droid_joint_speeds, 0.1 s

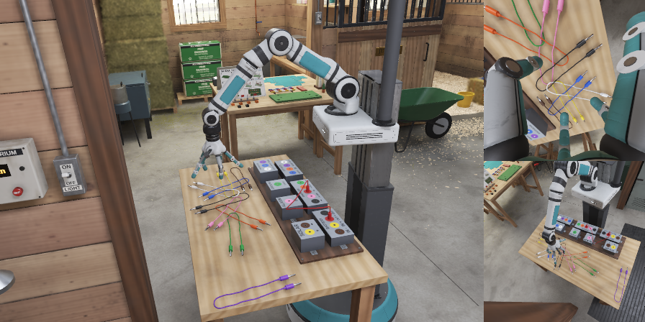R joints -9 47 92 0 41 78, 635 90 177, -1 0 -100, 36 -93 0, 105, tips 0 -66 147, 113 -37 129, 34 47 147, -34 47 147, -110 -35 132. Torso joints 882. Base. Camera 520 1548 891, 0 -91 -42, -100 3 -5

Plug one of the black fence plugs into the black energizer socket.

[0.01, 0.63, -0.88, 0.00, 0.24, -0.14, 0.46, 0.000, 0.029, 0.000, 0.000, 0.000, 0.000, -0.020, -0.027, 0.000, 0.020, -0.029, 0.000, 0.000, 0.000, 0.000, 0.000, 0.000, 0.000, 0.00]
